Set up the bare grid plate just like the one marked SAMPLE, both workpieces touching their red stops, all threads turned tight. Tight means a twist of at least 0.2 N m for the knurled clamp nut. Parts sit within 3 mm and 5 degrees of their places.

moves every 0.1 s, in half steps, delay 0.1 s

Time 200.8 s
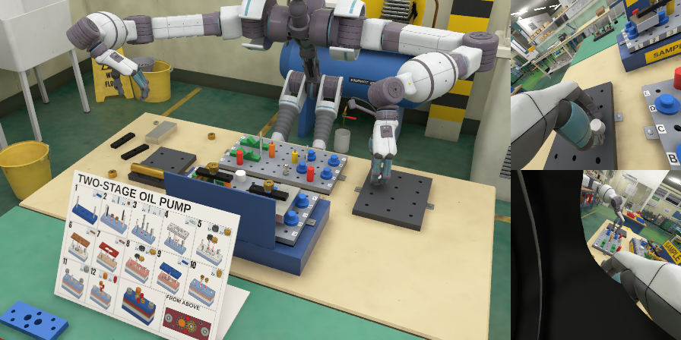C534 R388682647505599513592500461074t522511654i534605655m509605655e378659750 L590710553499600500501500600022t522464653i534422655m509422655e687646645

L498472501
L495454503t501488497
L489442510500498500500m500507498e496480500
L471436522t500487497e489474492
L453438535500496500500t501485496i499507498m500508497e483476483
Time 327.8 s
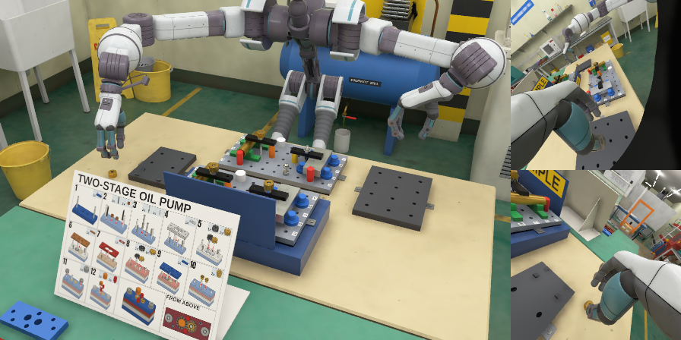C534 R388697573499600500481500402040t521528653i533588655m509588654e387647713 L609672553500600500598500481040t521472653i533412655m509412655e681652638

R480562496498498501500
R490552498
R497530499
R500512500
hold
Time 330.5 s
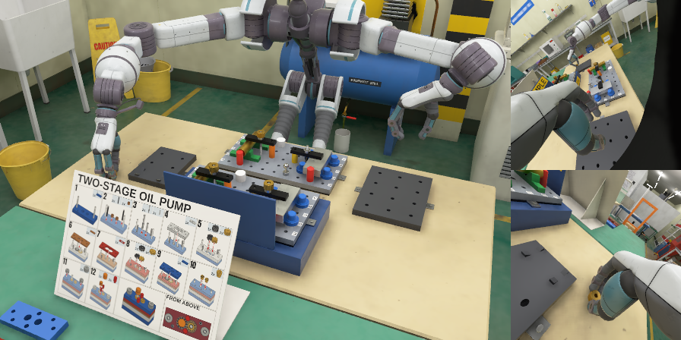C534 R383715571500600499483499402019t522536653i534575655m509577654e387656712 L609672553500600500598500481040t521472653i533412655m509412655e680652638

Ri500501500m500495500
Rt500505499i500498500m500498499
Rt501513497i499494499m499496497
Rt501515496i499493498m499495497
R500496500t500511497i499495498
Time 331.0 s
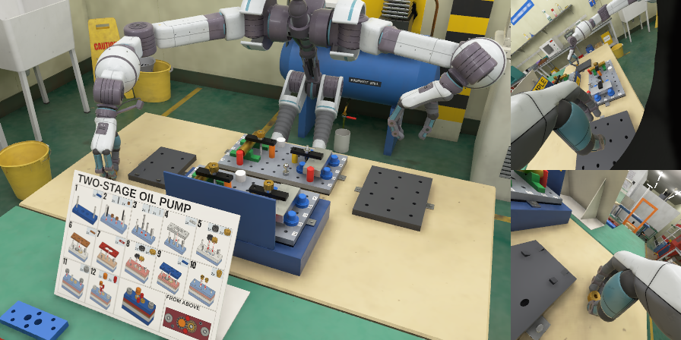C534 R383715571500600499483499402017t522536653i533574654m509574655e387656712 L609672553500600500598500481040t521472653i533412655m509412655e680652638

R500484500t500513497i499494498
R502468499500498500500t501515496i499493498m500493497e500482500
R507450501500494500500e499476503
R516434501500488500500t501516495i499491497m500492496e500474500
R534424502500484500500t501518495i498490497m499491496e500474500
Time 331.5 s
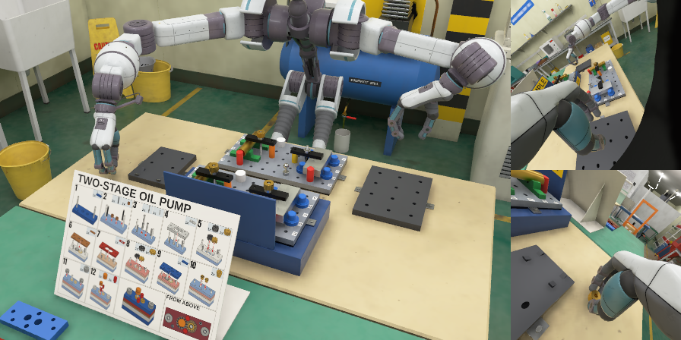C534 R384709571500600499485499401016t522538653i534574654m509574654e387653712 L609672553500600500598500481040t521472653i533412655m509412655e680652638

R554420503500478500500t501521494i498489497m499490496e501472497
R577428504500474500500t502522493i498489496m499489495e503478492
R590436504502472499500e506478493
R604450505502468499500e507482488
R608462505502466499500e508492485
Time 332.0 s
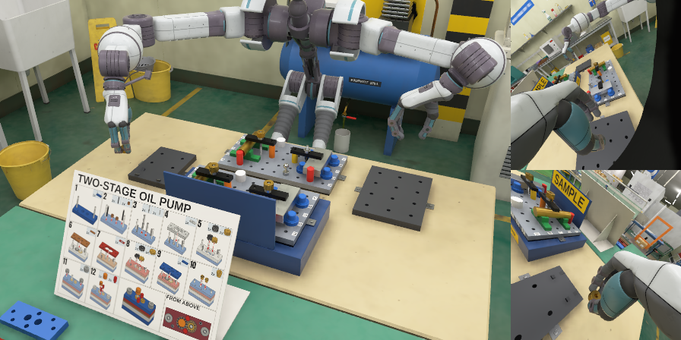C534 R399691572499600498505498400015t522538653i534573654m509573654e387647712 L609672553500600500598500481040t521472653i533412655m509412655e680652638

R611472506502466499500e510494480
R611476506501464497500e512498474
R613482507501462497500e514498474
R615490506502460499500e518500467
R614492504500460500500
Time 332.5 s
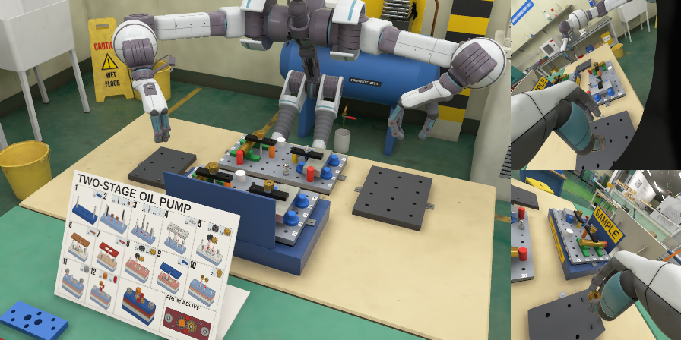C534 R425683573499600498533499406015t522538653i534573654m509573654e390645706 L609672553500600500598500481040t521472653i533412655m509412655e680652638

R615498506502460499500
R612498508501462497500e524508458
R611500506501460497500e529506453
R613500505502460499500e533506452
R613500507502460499500e537508447
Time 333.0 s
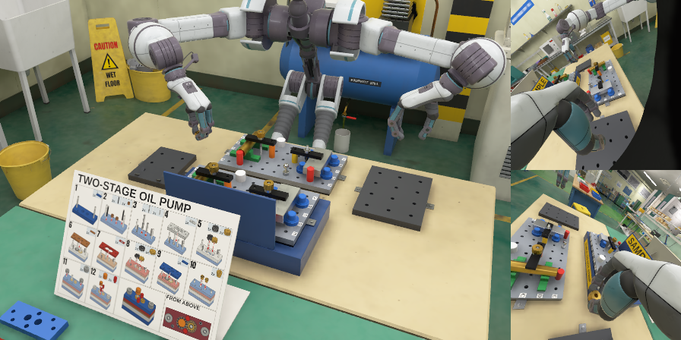C534 R455682575500600498564499423015t522538653i534573654m509573654e396646695 L609672553500600500598500481040t521472653i533412655m509412655e680652638

R613500507500460500500e541508446
R614498504499462498500e547508440
R615502506502462499500e553508438
R615502506502464499500e555506439
R615500506500464500500e560504439
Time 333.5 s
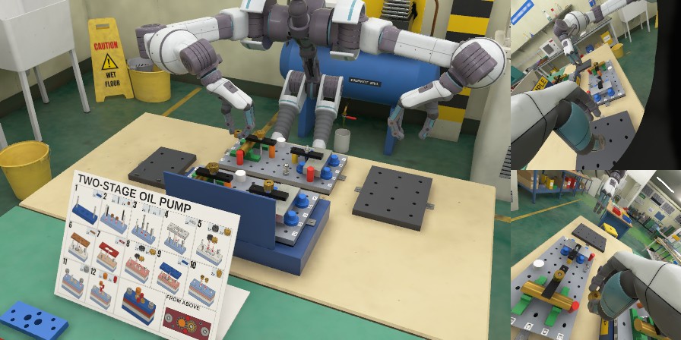C534 R488682576500600499589499454015t522538653i534573654m509573654e407648680 L609672553500600500598500481040t521472653i533412655m509412655e680652638

R613498507499466498500e562504440
R613498507500468500500e566504443
R613500507502470499500e572504442
R611500506500474500500e572502447
R604504505499476498500e566502456
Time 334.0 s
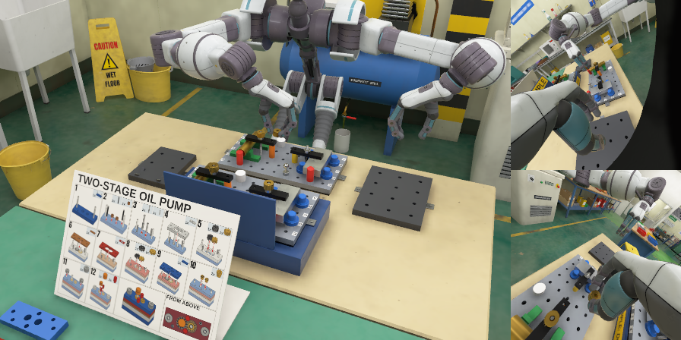C534 R518682577500600499598500482015t522538653i534573654m509573654e424649665 L609672553500600500598500481040t521472653i533412655m509412655e680652638

R588512505499480498500
R569522505500486500500
R541534503500492500500
R516536501500496500500
R503524501
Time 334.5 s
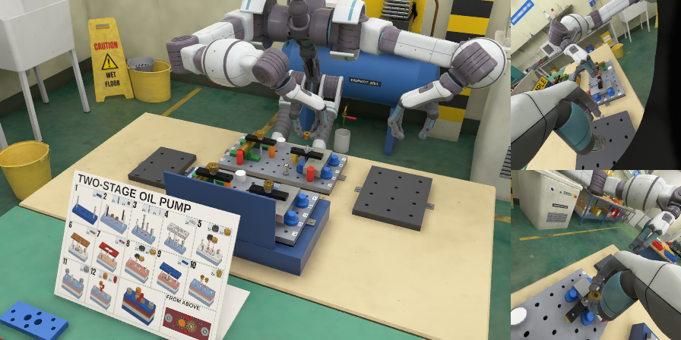C534 R539686578500600499600500498015t522538653i534573654m509573654e438652656 L609672553500600500598500481040t521472653i533412655m509412655e680652638

R500508500
hold
Rt501521494i498488496m500490496
hold
R498504501
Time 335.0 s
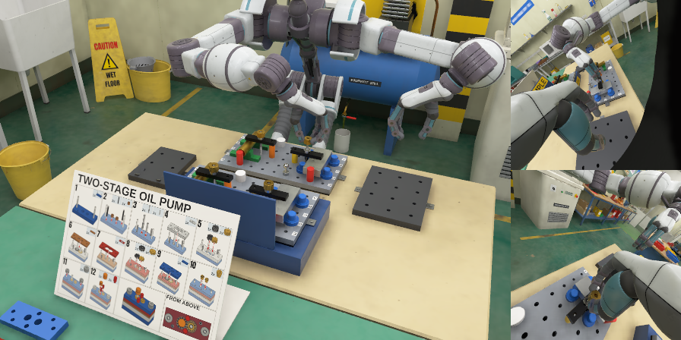C534 R539689578500600499600500499015t522538653i534573654m509573654e438654655 L609672553500600500598500481040t521472653i533412655m509412655e681652638

R498506501
R500508500
R500508500
R500510500502506499500e495498503
R500508500501516497500
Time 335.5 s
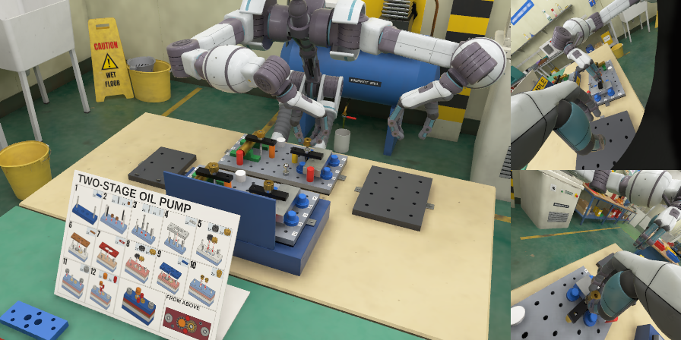C534 R539691578500600499600500499015t521538653i534573654m510574654e438655656 L609672553500600500598500481040t521472653i533412655m509412655e681652638

R500508500499524498500
R501508502498530501500
R501508502498534501500
R500508500500538500500e474480516
R500506500499538498500e476474515
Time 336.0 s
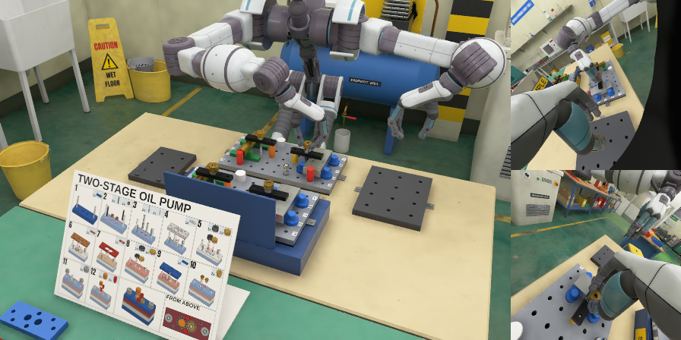C534 R539694578500600499597500477015t521538653i534573654m510574654e433653658 L609672553500600500598500481040t521472653i533412655m509412655e680652638

R500504500499538498500
R500502500500536500500t503522493
R500502500500534500500
R500504500498532501500
R500502500498528501500e493470508
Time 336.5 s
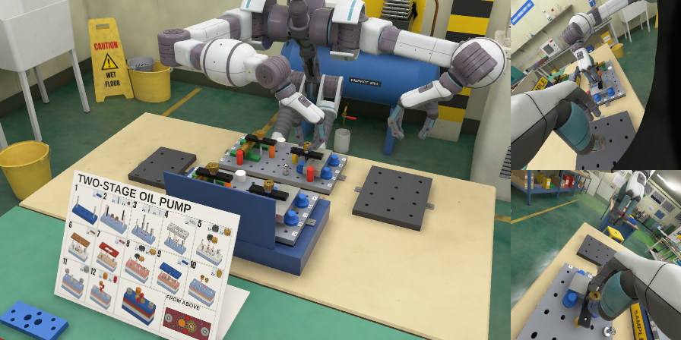C534 R539694578500600499584499446015t520538653i534572654m510574654e428646662 L609672553500600500598500481040t521472653i533412655m509412655e681652638

R500502500500516500500
R500502500500506500500
hold
hold
R505506496t503517495i498492497m499492496
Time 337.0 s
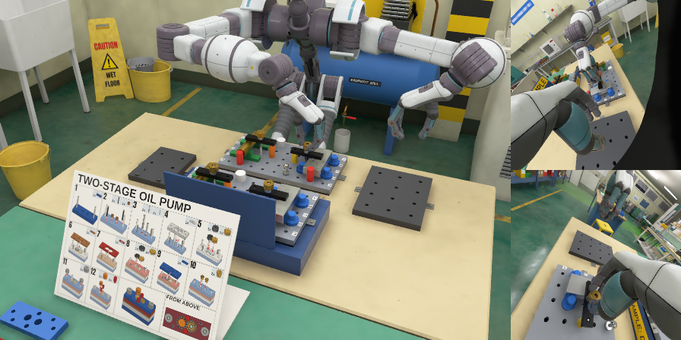C534 R539694578500600499576499435015t521538653i534572654m510574654e427642663 L609672553500600500598500481040t521472653i533412655m509412655e681651638

R507510492t501506499i499497499m500497499
R510508489t500501500i500501500m500501500
R512508488t500501500m500502501
R523508492500496500500t500502499i500503500
R534504497500492500500m500503500
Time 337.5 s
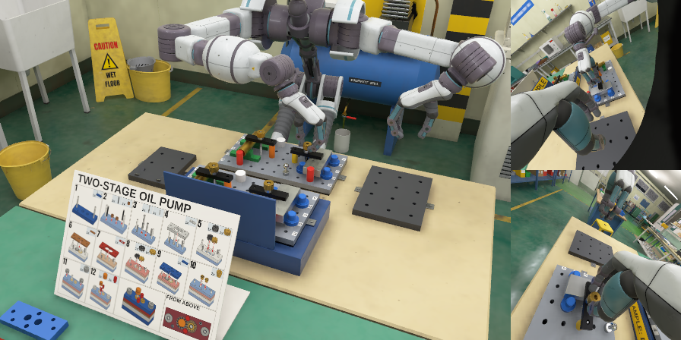C534 R540695577500600499576499435022t520531654i534572654m509573654e429643662 L609672553500600500598500481040t521472653i533412655m509412655e680651638

R539502499500490500500t501506498i500504500m500504500
R540504495499490498500t504508499i500509501m500509500
R535504481499490498500t504510498i500511501m500510500
R529502469499490498500t501514497
R510502460498490501500t496514497e525506486
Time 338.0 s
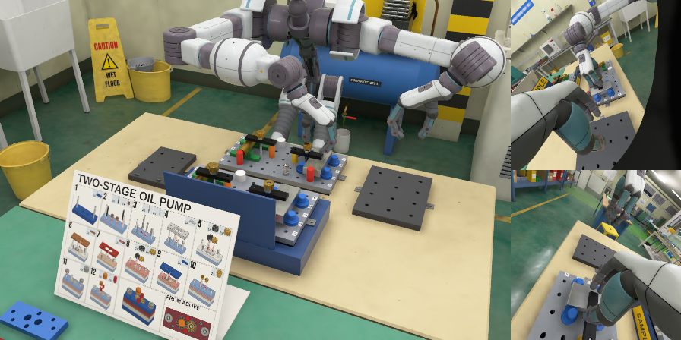C534 R548696576500600499581499441042t526520654i534582655m509583654e435645657 L609672553500600500598500481040t521472653i533412655m509412655e681651638

R488502459498490501500t494508498
R468500475500490500500t495501500
R460500494499490498500t497497501
R465500514499490498500t498495502
R473500528500490500500t499492502
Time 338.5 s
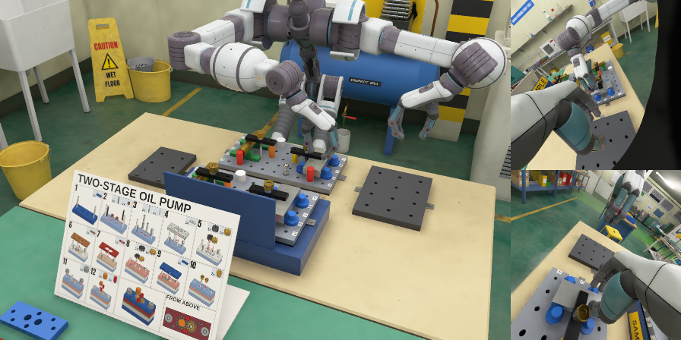C534 R545696569500600499585499448029t520536651i534586655m509586654e437648656 L609672553500600500598500481040t521472653i533412655m509412655e681651638

R490500536500490500500t501493502e477498513
R505500535500492500500t503494501
R518500529500492500500t505496501
R524500524502490499500t507500500
R531500514502490499500t507504500
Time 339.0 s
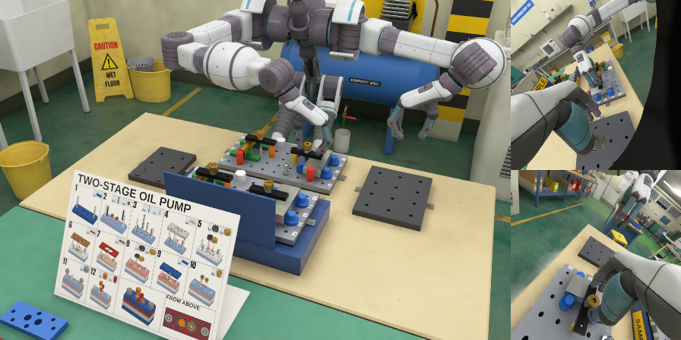C534 R542696576500600498589499454041t516524653i534586655m509586654e432649659 L609672553500600500598500481040t521472653i533412655m509412655e680652638

R536500505503492501500t506507500
R538500491500492500500t504510499
R532500479500490500500t500512499
R515500466500490500500t496512498
R497500460500490500500t494508499e528504485
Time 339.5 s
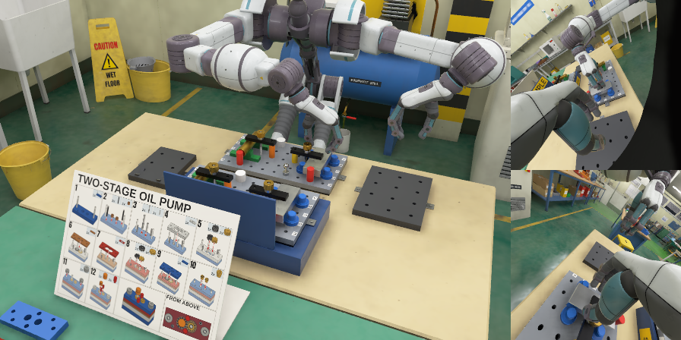C534 R550696577500600499593499463040t529526654i534586655m509586654e438651655 L609672553500600500598500481040t521472653i533412655m509412655e681652638

R478500466500490500500t492504499
R463502482500490500500t492498500
R460502503499492498500t495495500
R465502521499492498500t497492501
R481500531500490500500t500491501
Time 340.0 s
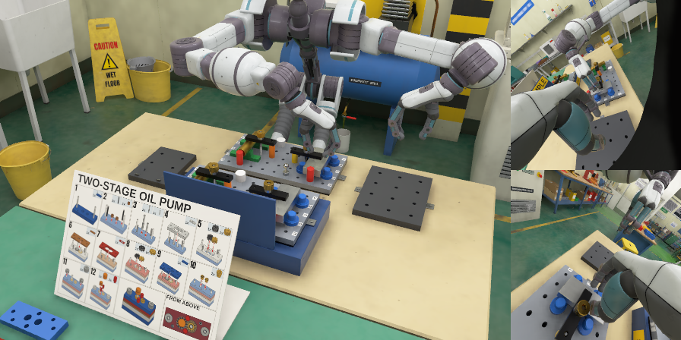C534 R545696571501600499596499471030t519536652i534586655m509586654e440653654 L609672552500600500598500481040t521472653i533412655m509412655e681652638

R496500535500490500500t503493502
R511500533500492500500t505495501e495496503
R519500526501492502500t507499501
R527500520500490500500t508502500
R533502513502490499500t507506500
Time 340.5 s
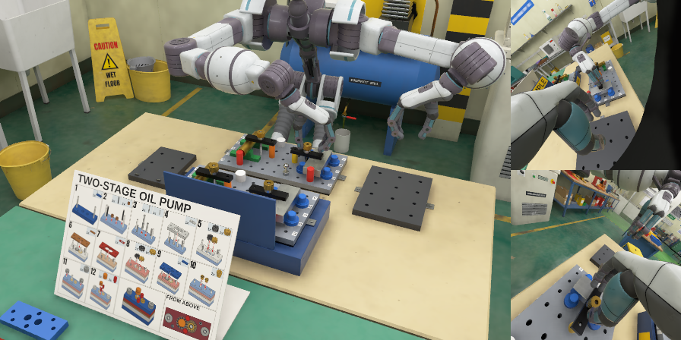C534 R544696578500600499598499478045t518521654i534586655m509586654e435654657 L609672553500600500598500481040t521472653i533412655m509412655e680652638

R538500500502492499500t504509499
R537500485500492500500t501511499
R523500469500490500500t497512499
R508502461500490500500t494508499
R485502463500490500500t491504499e520500491
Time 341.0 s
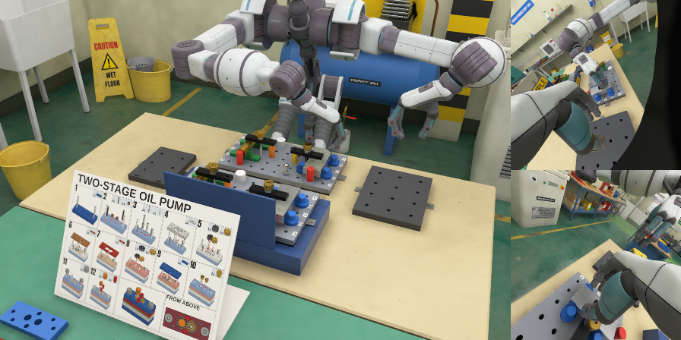C534 R551696578501600499599499487037t530529653i534586655m509586654e443655653 L609672553500600500598500481040t521472653i533412655m509412655e681652638

R468502473500490500500t491499500
R459502493500490500500t493495501
R461502511500490500500t496491502
R472502526500492500500t499490501
R488500530500492500500t503491501
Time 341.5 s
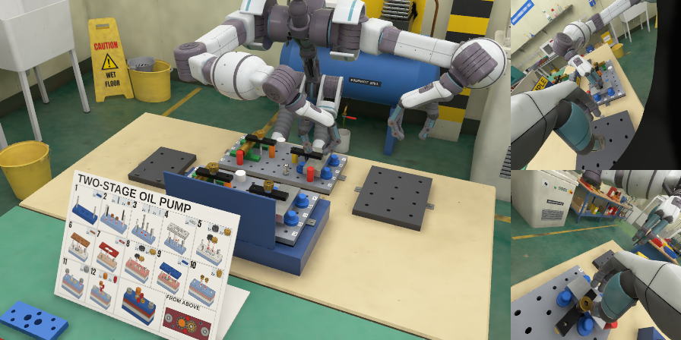C534 R545696574501600499600499495031t516534652i534586655m509586654e443656653 L609672552500600500598500481040t521472653i533412655m509412655e681652638

R498500523t505494501
Rt507498501
Rt507501500
Rt505503500
R503498501t504505500
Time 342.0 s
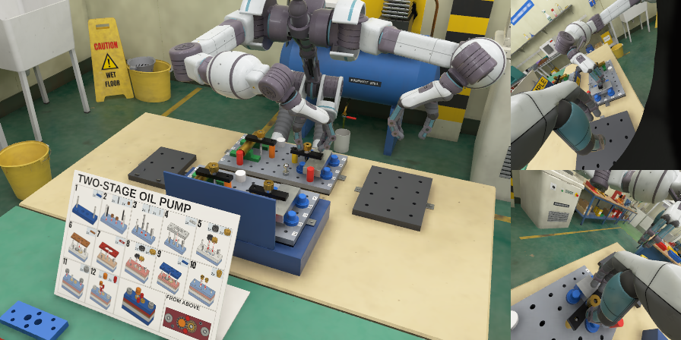C534 R543696578500600499600500499043t520522654i534586655m509586654e440657654 L609672553500600500598500481040t521472653i533412655m509412655e680652638

R507500510t503506500
R514500520t502507499e495494503
R521500521t502508499
R529500515t501510499
R537500503t499510499
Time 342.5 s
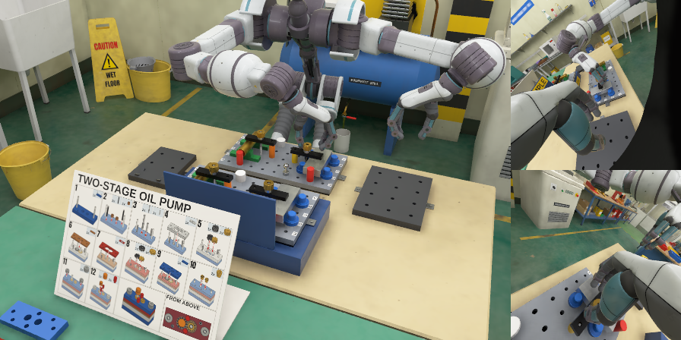C534 R545696581500600499600500499044t524522654i534586655m509586654e439657655 L609672553500600500598500481040t521472653i533412655m509412655e680652638

R538500487t497511498
R528502469t495508498
R511502457t494504499
R486502460t495499500e516496492
R469502471t496495501e498496501
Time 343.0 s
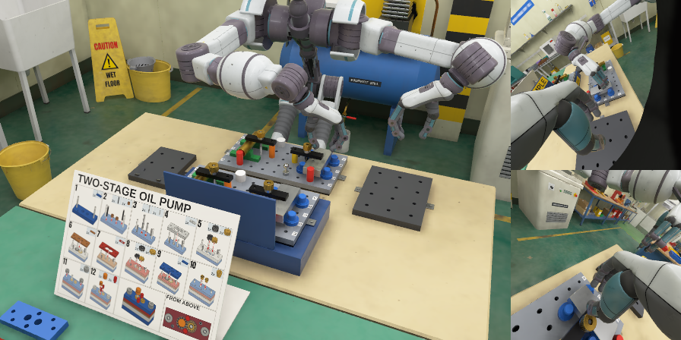C534 R552696577500600500600500499030t523536652i534586655m509586654e447657651 L610672553500600500598500481040t521472653i533412655m509412655e681652638

R460500490t497493501e480500509
R462500509t499492501e466504518
R473500523t501494501e467500515
R486500531t504494501
R502500532t506496501
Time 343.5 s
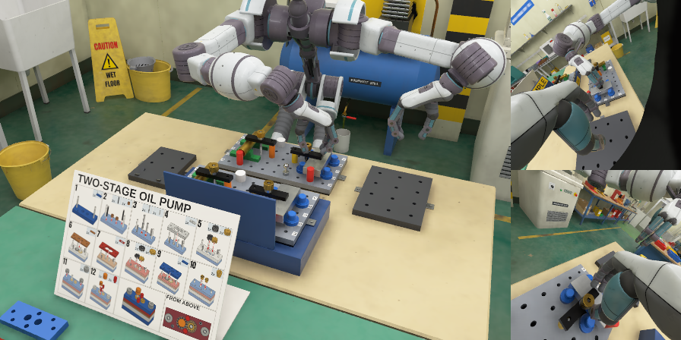C534 R544697575501600499600499499037t516529652i534586655m509586654e442657653 L609672553500600500598500481040t521472653i533412655m509412655e680652638

R512500530t507500501
R523500525t507503500
R531500519t506507500
R537500505t504510499
R539500489t500511499
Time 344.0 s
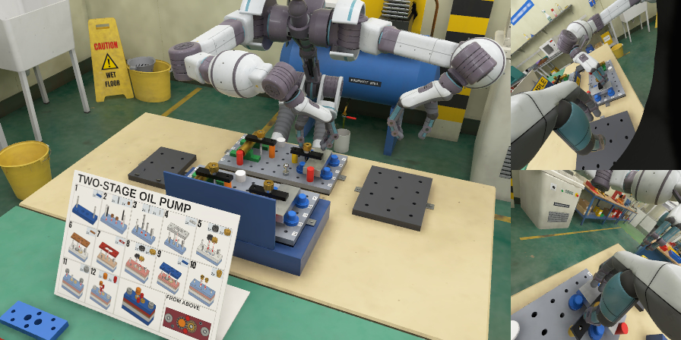C534 R546697581500600499600500499046t524519654i534586655m509586654e440657655 L609672553500600500598500481040t521472653i533412655m509412655e680652638

R528500469t497511499e534496484
R512502459t494508499e533494485
R488502459t491503499e518498492
R470504468t491498500e502502499
R459502488t493494501
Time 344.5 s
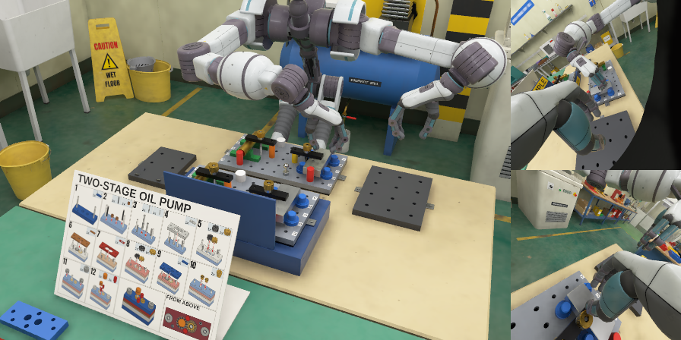C534 R551696575500600500600500499029t525537652i534586655m509586654e447656651 L610672553500600500598500481040t521472653i533412655m509412655e681652638

R460502508t497491501
R473500523t500492501
R488500530t503493501
R502500532t505495501
R512500530t507499501
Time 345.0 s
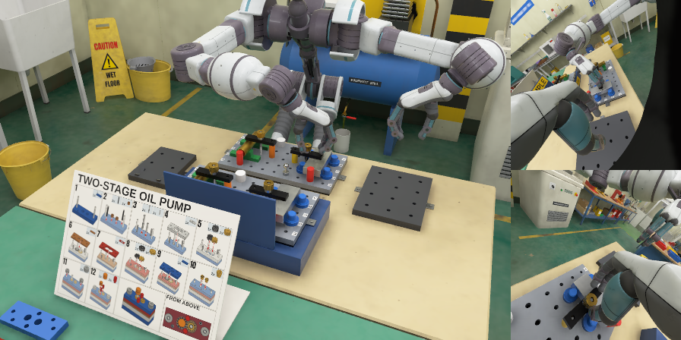C534 R543697577500600499600499499040t515526653i534586655m509586654e441657654 L609672553500600500598500481040t521472653i533412655m509412655e680652638

R523500525t507503500
R533500518t506507500e507492497
R539500504t504510499
R539498489t501512499
R528500469t497512498
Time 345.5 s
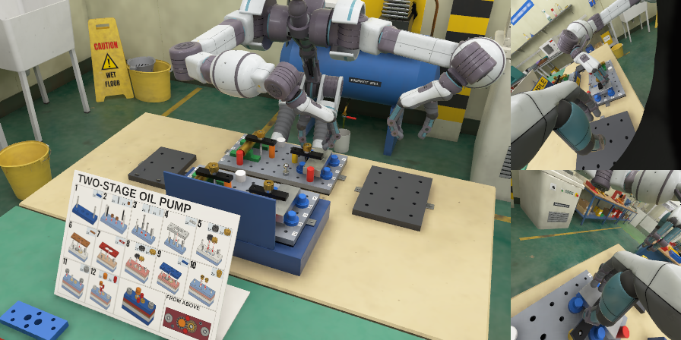C534 R548697582500600499600500499046t526520654i534586655m509586654e441656654 L609672553500600500598500481040t521472653i533412655m509412655e680652638

R513500457t494509499
R489502457t492504499
R470504468t493498500
R460502490t495495501e480500509
R460500510t497492501e467498515
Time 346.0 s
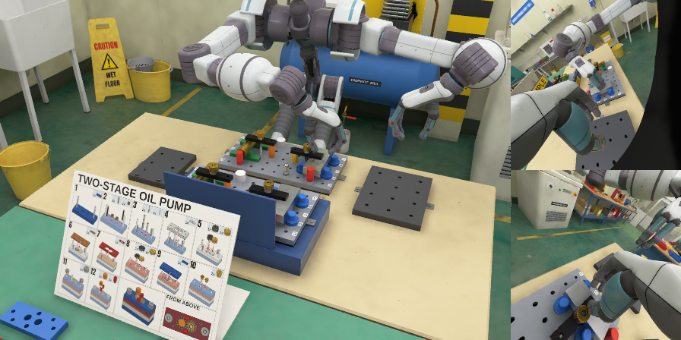C534 R550697574500600500600500499029t522537652i534586655m509586654e447657651 L610672553500600500598500481040t521472653i533412655m509412655e681652638

R473498523t500493501e466498516
R488500530t503494501
R498500523t506496501
Rt507500501
Rt507502500
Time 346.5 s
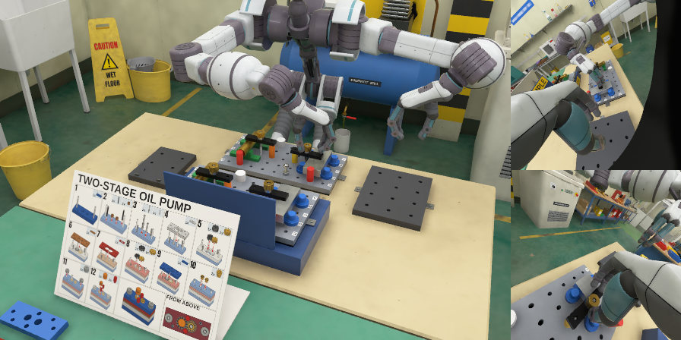C534 R543697577500600499600500499041t516524653i534586655m509586654e440657654 L609672553500600500598500481040t521472653i533412655m509412655e680652638

Rt505504500
R503500501t503504500i500497500m500498500
R496498502t501503500i500494500m500495500
R489498501i500494500
R485498500i500494500m500495500
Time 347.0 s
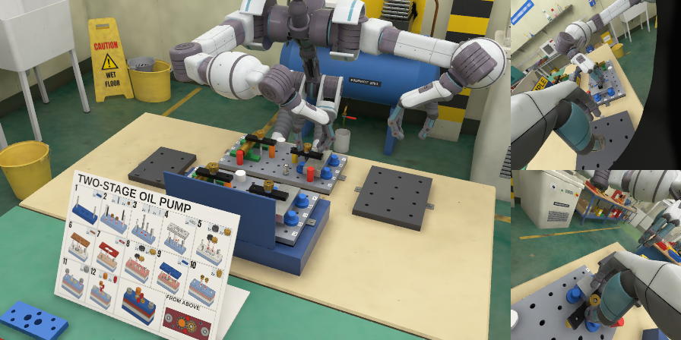C534 R542697578500600499600500499039t521524654i534583655m509584654e440657654 L609672553500600500598500481040t521472653i533412655m509412655e680652638

R483498501i500494500m500495500
R489498501500502500500t500501500i500494500m500495500
R496498500500504500500i500494500m500495500
R499500498500504500500i500494500m500495500
R500500500500504500500i500499499m500495500
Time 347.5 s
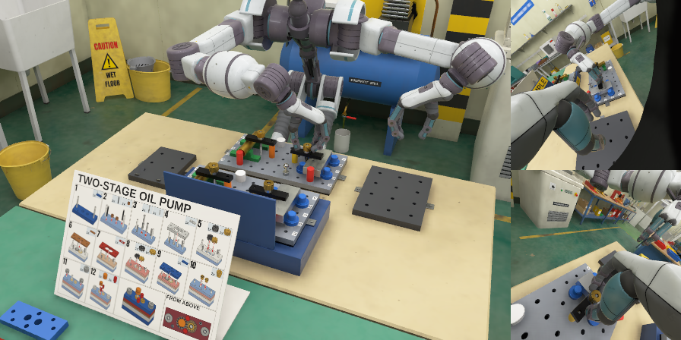C534 R539696578501600499600499498029t522526654i534574655m509576654e438657656 L609672553500600500598500481040t521472653i533412655m509412655e681652638

R498500501500506500500t500506499i499496498m499499499
R497500499500510500500t501516497i498492497m499495497e488486508
R497500499500534500500t502527494i498487496m499490495e469462519
R497500499498564501500t502530490i497483494m499486493
R497500499498578501500t503527491
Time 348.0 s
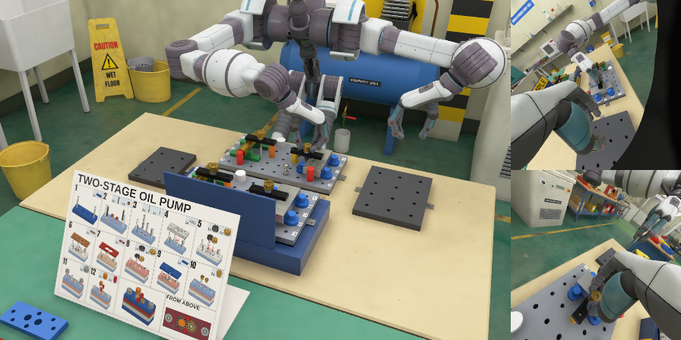C534 R540697578500600500599500485016t522535652i534571654m509573654e435654657 L609672553500600500598500481040t521472653i533412655m509412655e681652638

R497500499498576501500t504528490i496482493m499484493e466434527
R497500499497572499500
R497500499497572499500
R496500500498574501500e500496500
R497500499498574501500e507542490
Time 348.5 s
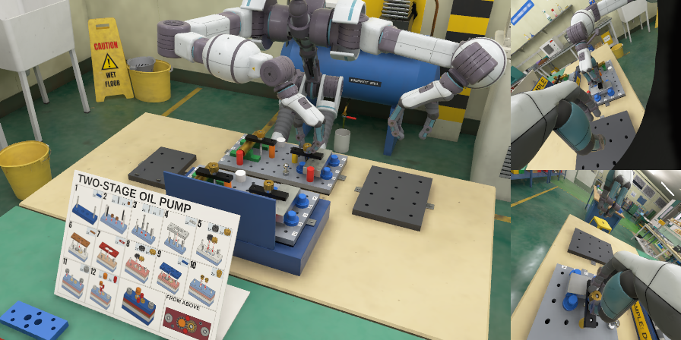C534 R540696578500600499569499428015t519537652i534569654m509574654e428638663 L609672553500600500598500481040t521472653i533412655m509412655e681651638

R496500497498564501500e513558485
R495500498498538501500t510528490i496485494m498481491
hold
hold
Rt510528490
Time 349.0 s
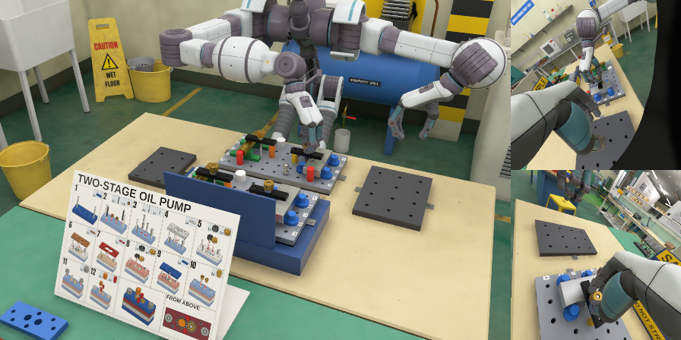C534 R540696578500600499533499406013t518537652i533567654m509574655e430647661 L610672553500600500598500481040t521472653i533412655m509412655e681652638

Rt506517495i498492497m500488495
R493500499501500502500t500503499i500498499m500498499
R493500499501498502500t499500500i500500499m500501500
Rt499499500i499500500
R493500499500498500500i499500500
